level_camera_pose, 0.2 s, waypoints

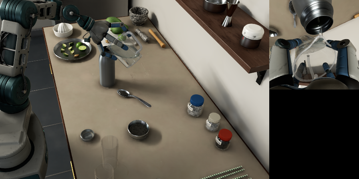R -32 728 1097, 83 56 -3, 51 -72 47, 103, tips 0 -66 157, 59 0 157, 0 57 156, -59 0 158. Camera 990, 3 67 74, 100 -4 0
R492682524583556497551428547103t500500500i500500500m500500500r500500500

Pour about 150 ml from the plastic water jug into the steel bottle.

R492681524585553495548427548089t500540492i448500483m500451483r553500482
